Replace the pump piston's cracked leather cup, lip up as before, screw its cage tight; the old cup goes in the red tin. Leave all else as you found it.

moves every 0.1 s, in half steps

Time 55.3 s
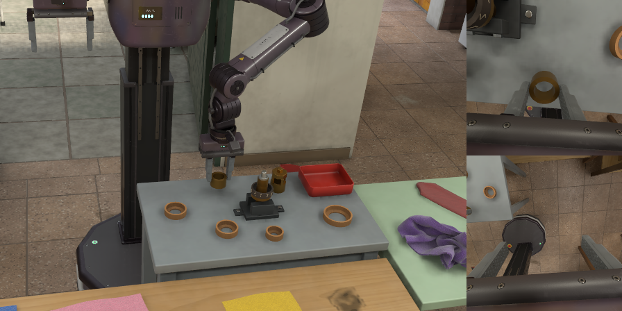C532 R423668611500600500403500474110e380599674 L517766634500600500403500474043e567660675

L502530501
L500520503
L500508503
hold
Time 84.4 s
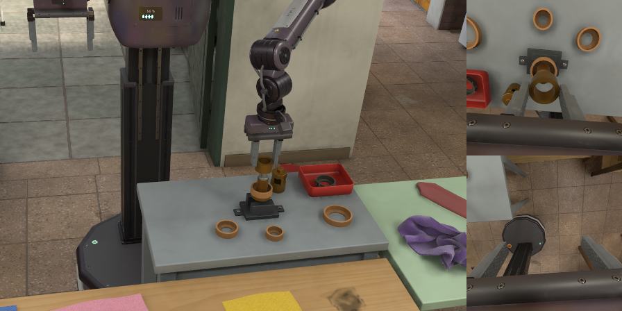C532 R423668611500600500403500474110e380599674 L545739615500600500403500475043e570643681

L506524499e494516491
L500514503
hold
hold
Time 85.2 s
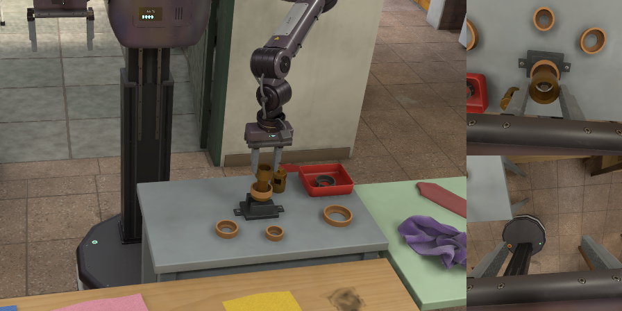C532 R423668611500600500403500474110e380599675 L545743615500600500403500475043e570645680

L499506502
L499502502
L499500502
L499498504
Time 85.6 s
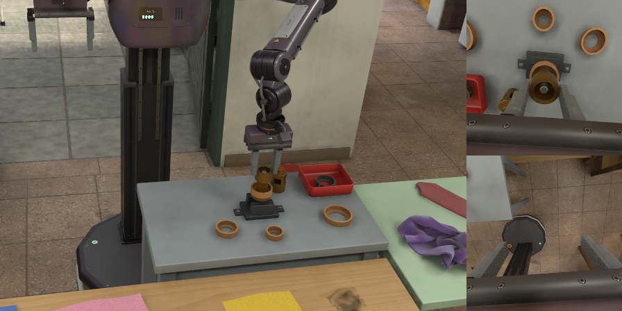C532 R423668611500600500403500474110e380599675 L545744615500600500403500475043e570646679

hold
L502500504
L503500502
L502502501
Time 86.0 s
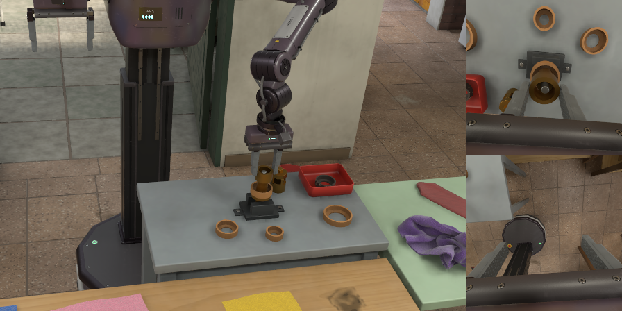C532 R423668611500600500403500474110e380599675 L545745615500600500403500475043e570646680

L499502502
hold
hold
hold
L500512503
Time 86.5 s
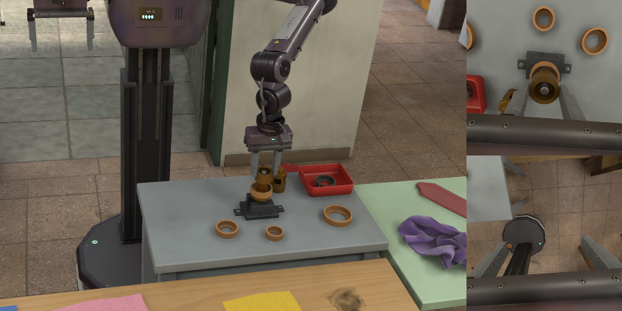C532 R423668611500600500403500474110e380599675 L545746615500600500403500475043e570647679

L500526503
L498532503
L499530502
L500524503
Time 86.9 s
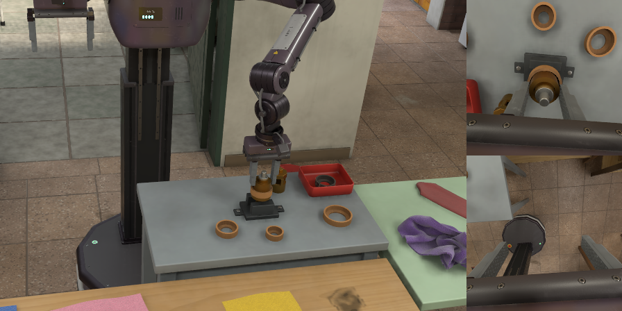C532 R423668611500600500403500474110e380599675 L545753615500600500403500475043e569650678

L500516503
hold
hold
L499498502
hold
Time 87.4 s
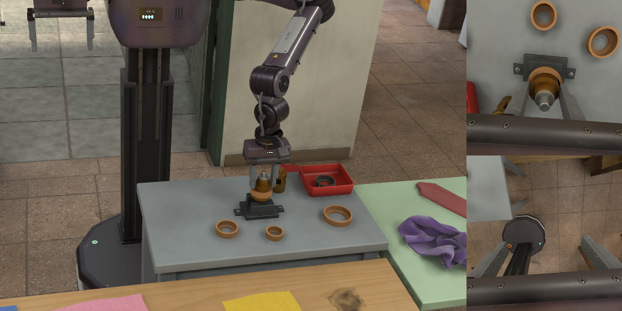C532 R423668611500600500403500474110e380599675 L545755615500600500403500475043e569652678

hold
hold
L500498503500500500516
hold
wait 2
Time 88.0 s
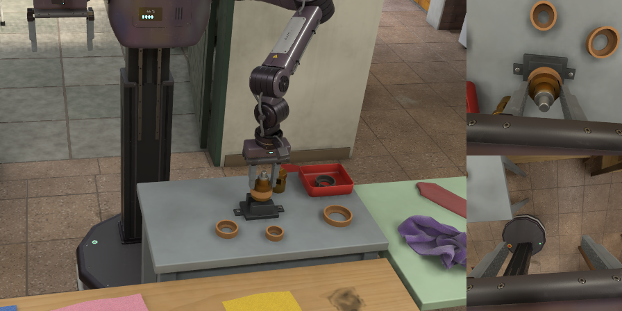C532 R423668611500600500403500474110e380599674 L545755615500600500403500475053e569652678

hold
hold
L500488503
L500468503
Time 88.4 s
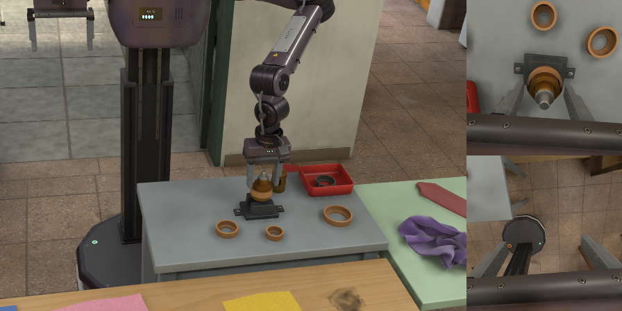C532 R423668611500600500403500474110e380599674 L545753615500600500403500475059e569651678

L499448502
L497432500
L487438490500504500519
L470460473500508500500
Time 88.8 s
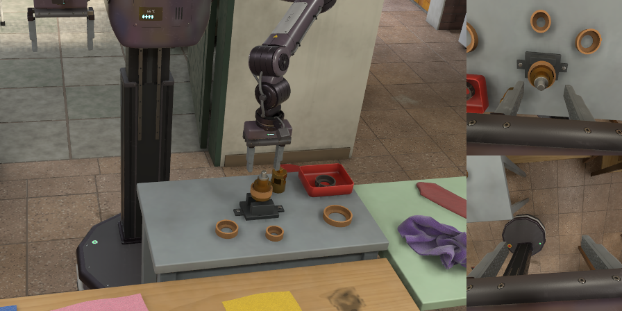C532 R423668611500600500403500474110e380599674 L543740613500600500403500477059e569645679

L454490454500512500500
L444516438500516500500
L439538435500518500500
L441550439498520499500
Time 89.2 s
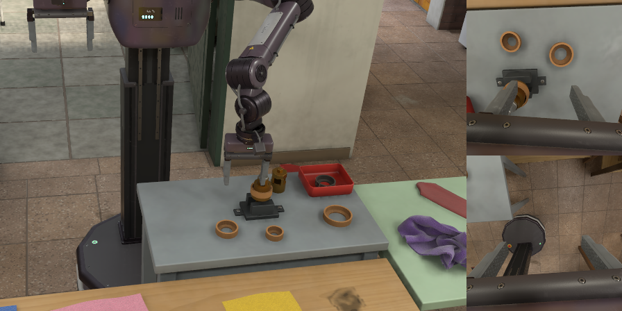C532 R423668611500600500403500474110e380599674 L532744601500600501401500487078e554649668

L452560450498518499500
L466570465497516500500
L481572481497512500500
L495566494
